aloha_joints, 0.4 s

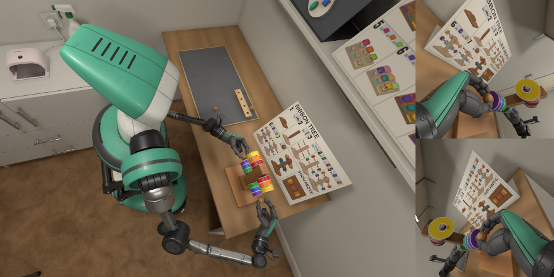R joints 9 42 28 77 122 -84 19, 465 -406 928, -1 100 6, 98 2 -21, 19, tips 15 29 124, 23 63 125, 6 64 125, -10 42 56, -22 42 51. L joints 19 5 -40 108 34 -28 80, 466 -181 928, -1 -100 6, -98 2 20, 18, tips 15 -29 124, 24 -61 125, 5 -63 125, -10 -43 56, -22 -42 51. Torso joints 202. Base. Camera 100 -411 1783, 24 37 -90, 95 -30 13
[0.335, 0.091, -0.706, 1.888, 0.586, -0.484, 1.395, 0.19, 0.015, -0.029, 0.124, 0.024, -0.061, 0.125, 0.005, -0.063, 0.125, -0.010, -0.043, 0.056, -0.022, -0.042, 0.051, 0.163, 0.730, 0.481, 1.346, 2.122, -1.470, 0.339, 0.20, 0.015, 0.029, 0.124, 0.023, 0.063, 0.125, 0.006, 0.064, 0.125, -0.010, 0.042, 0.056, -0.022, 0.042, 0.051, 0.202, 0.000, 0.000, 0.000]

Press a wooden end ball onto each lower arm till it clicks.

[0.337, 0.071, -0.709, 1.876, 0.571, -0.486, 1.396, 0.03, 0.017, -0.041, 0.121, 0.022, -0.052, 0.123, 0.006, -0.060, 0.124, -0.010, -0.043, 0.056, -0.021, -0.041, 0.051, 0.152, 0.719, 0.482, 1.375, 2.116, -1.456, 0.349, 0.04, 0.016, 0.041, 0.121, 0.022, 0.058, 0.123, 0.006, 0.058, 0.122, -0.011, 0.043, 0.056, -0.021, 0.042, 0.051, 0.202, 0.000, 0.000, 0.000]
